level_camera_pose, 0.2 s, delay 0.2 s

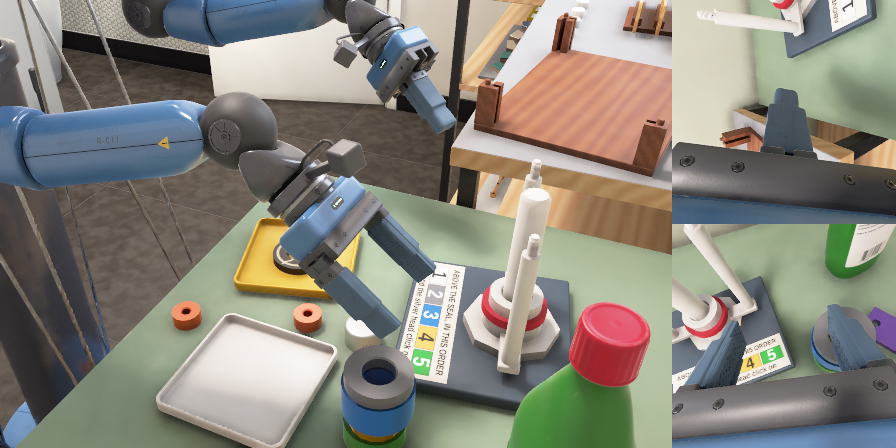R 60 428 483, 70 61 -37, -47 1 -88, 80. L 138 398 794, 54 56 -62, -37 83 42, 0. Base. Camera 1418, -1 58 81, 100 1 0
R515607371570561463453501412080 L534599448554556438463583542000 B500500500

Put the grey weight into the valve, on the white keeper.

R506608358566560455444500417080
